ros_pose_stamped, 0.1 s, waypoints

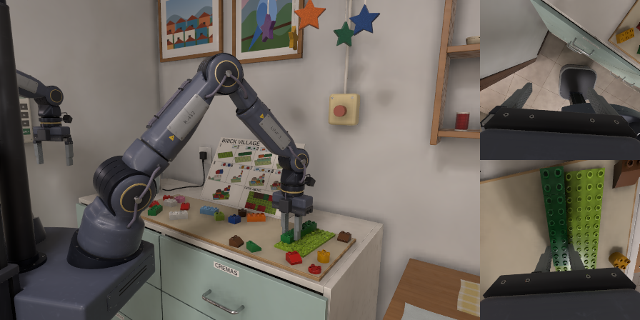R 330 -563 34, 0 0 -100, -50 -87 0, 31. L 358 259 213, 0 0 -100, 0 -100 0, 110. Base. Camera -544 -595 400, 96 21 -17, 21 -98 0
right_pose: {position: {x: 0.3300, y: -0.5634, z: 0.0341}, orientation: {x: 0.966, y: -0.258, z: 0.003, w: 0.001}}
right_gripper: {position: 0.0308}
left_pose: {position: {x: 0.3583, y: 0.2592, z: 0.2127}, orientation: {x: -1.000, y: 0.000, z: 0.001, w: 0.001}}
left_gripper: {position: 0.1100}
base: {forward: 0.0000, left: 0.0000, turn_left: 0.000}

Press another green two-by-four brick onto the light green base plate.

right_pose: {position: {x: 0.3299, y: -0.5635, z: 0.0338}, orientation: {x: 0.966, y: -0.257, z: -0.001, w: 0.001}}
right_gripper: {position: 0.0404}
left_pose: {position: {x: 0.3572, y: 0.2595, z: 0.2122}, orientation: {x: -1.000, y: 0.000, z: 0.000, w: 0.000}}
base: {forward: 0.0000, left: 0.0004, turn_left: 0.001}
